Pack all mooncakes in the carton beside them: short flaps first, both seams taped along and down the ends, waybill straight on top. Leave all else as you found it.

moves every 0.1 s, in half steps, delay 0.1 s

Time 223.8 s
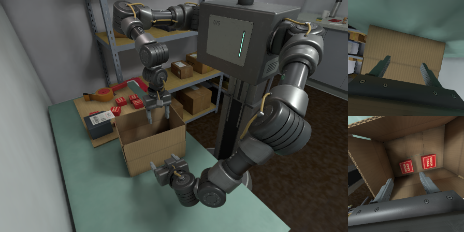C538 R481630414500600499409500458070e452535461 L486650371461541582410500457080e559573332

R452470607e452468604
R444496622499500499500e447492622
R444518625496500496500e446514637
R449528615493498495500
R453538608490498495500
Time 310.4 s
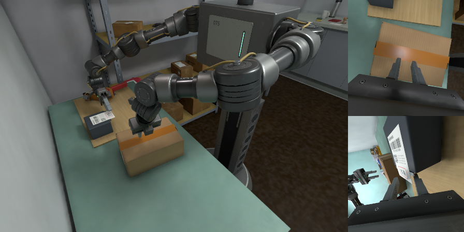C538 R412652455547550427473586542039e439580513 L467635393481591538589500545028e536553347

R500500500500502500461
hold
hold
hold
hold
hold
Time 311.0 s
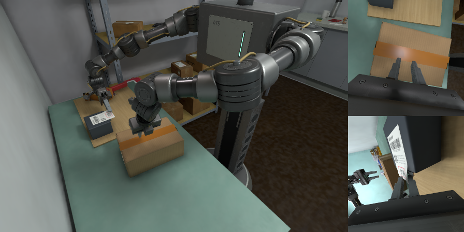C538 R412652455546550427473587542006e439580513 L467635393481591538589500545028e536553347

hold
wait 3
R500480500
R500460500
R500446500
R504448502
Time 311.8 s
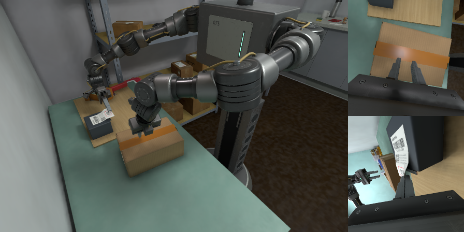C538 R412648455546550427473586542000e439578515 L467635393481591538589500545028e536553347

R501442501
R501438501
R504430496499498499500
R513426491
R541438473494500497500e514504569
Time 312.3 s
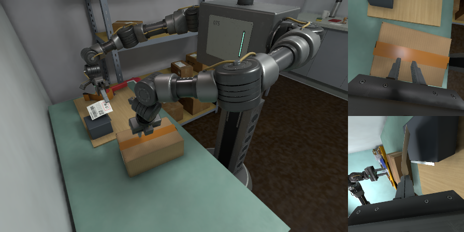C538 R412634455546550427473587542000e437571524 L467635393481591538589500545028e536553347

R574462456492502494500e529540582
R603484438486504491500
R619498426483506491500
R628504417482506489500
R631506415482506489500
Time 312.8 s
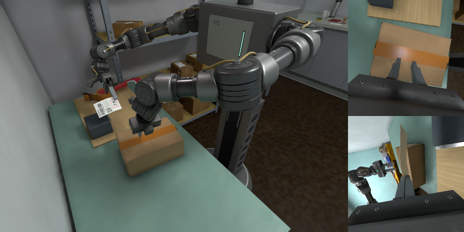C538 R431625444547542423478591536000e444581541 L467635393481591538589500545028e536553347

R631506415482504489500
R632508416482504489500
R632508416482504489500
R625510420482506489500
R599520436486504491500
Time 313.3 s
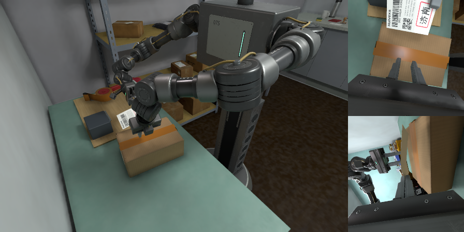C538 R462627423547527416486596524000e454601541 L467635393481591538589500545028e536553347

R565532456490504495500
R534540474496502498500
R518544484
R507544490
R506542492
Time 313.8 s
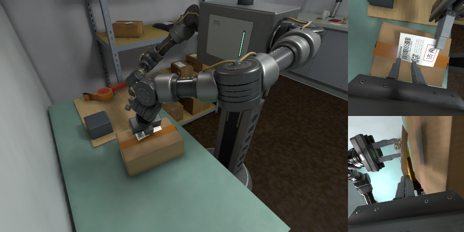C538 R478634413546519413491598517000e461613535 L467635393481591538589500545028e536553347

R506536492
R505528493
R503518497
R501512499
hold
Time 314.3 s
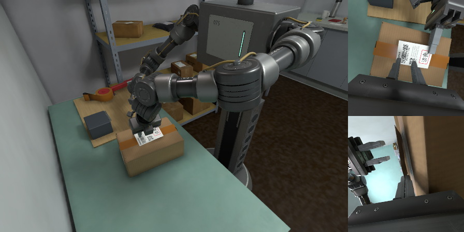C538 R479642411546519413491598517000e463616532 L467635393481591538589500545028e536553347

hold
hold
L489520518
L480542535
L477552540
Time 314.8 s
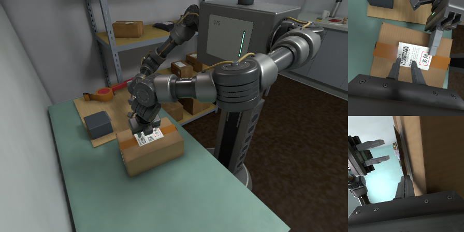C538 R479643411546519413491598517000e464616532 L466637395481590538589500545028e536554348

L482544528
L492538515
L498530504e494514511
L503520500
R501498499499498499510
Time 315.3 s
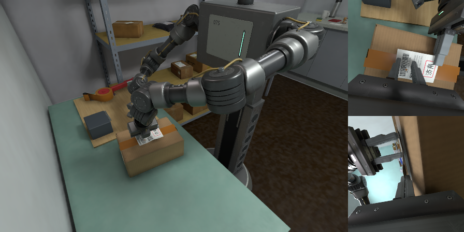C538 R479643411545520413491598518000e464616532 L463645400481590539590500545029e531560355

R501494499 L501518499
R503490497
R500494497
R497498503 L500510500
R486498521
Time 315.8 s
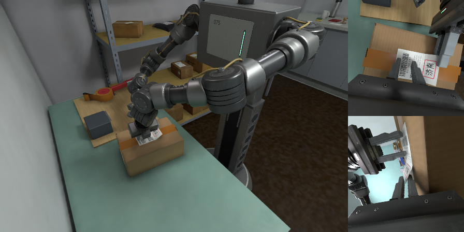C538 R479642411546519413491598517010e463616532 L463646400481590539589500545028e531561355

R479496539 L501508499499500499506
R473494550 L506492497
R472490553 L516478496
R469482555 L536478492
R471474560 L556494487
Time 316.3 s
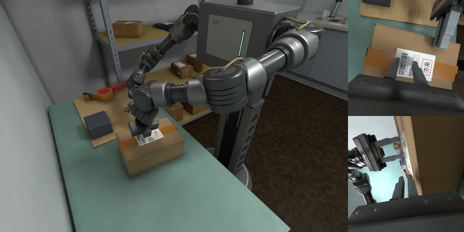C538 R474641421546519413492598517010e462612539 L464644400482591538589499545034e532559353

R469466564 L550516489
R468462565 L528528495501500501500
R465460565 L510524499
R465462562 L503510500
R479476539 L500498503
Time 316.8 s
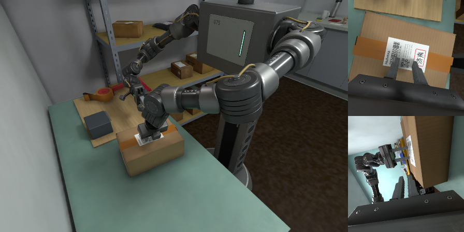C538 R465632437546519413491598517010e461602553 L473646398481590538589500545034e538561346

R491490514 L498486507
R500500500500500500500 L491484522
L485490531
R501500501 L486510529
L492524518
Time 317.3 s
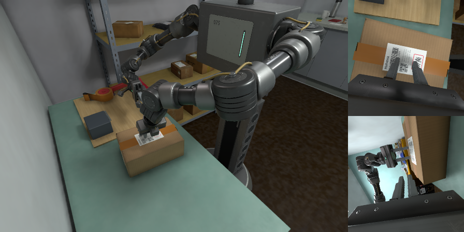C538 R464630441546519413491598517010e460598557 L471644402481590538589500545034e536560348

L497522506
hold
L501498501e496490501
L498486507
L491484519
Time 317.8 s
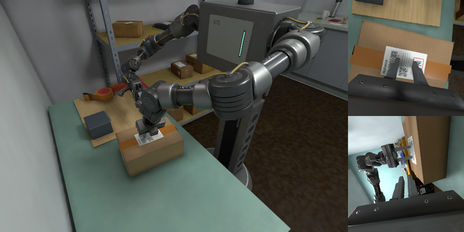C538 R464630441546519413491598517010e460599557 L470646404481590538589500545034e534562350

L483490532
L488510528
L494524517
L498522504
hold
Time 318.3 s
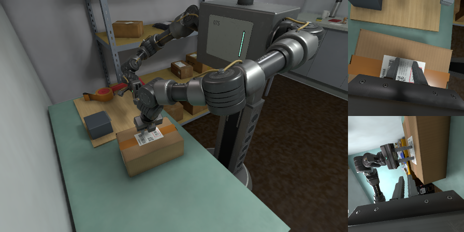C538 R464630441546519413491598517010e460599557 L467646409481590538589500545034e531562354

hold
L500512500
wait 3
R496502498
hold
hold
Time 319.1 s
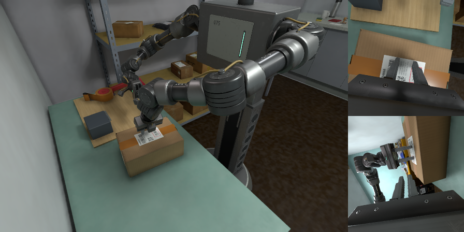C538 R464630441546519413491598517010e460599557 L467646409481590538589500545034e531562354

hold
R489464515500500500540 L505480487
R480430532500500500540 L510450472499500499540
R477416540500500500540 L522424450499500501540
R487430536500500500540 L542424434500500500540
R492452527500500500540 L556430419500500500539e562446429
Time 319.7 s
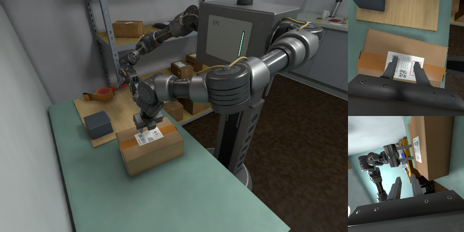C538 R460620446546519413491598517032e459592563 L469638405481591538589500545051e534556350

R492470515500500500540 L559434410e569444428
R495488507500498500540 L556444416
L550450424
L542462442
L532466455
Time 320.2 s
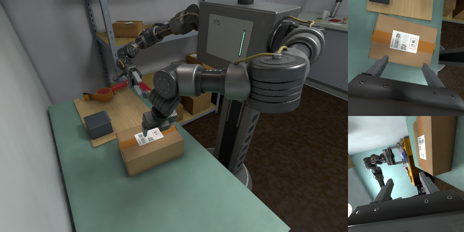C538 R459613450546520413491598517077e459586566 L483623385481591538589500545090e551545334

L521478470
L512486481
L507496490
hold
hold
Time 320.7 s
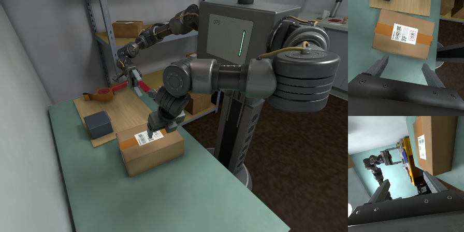C538 R459613450546519413491598517090e459587566 L488617377481591538589500545090e558541329

L500500500
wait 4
R503498500
hold
hold
hold
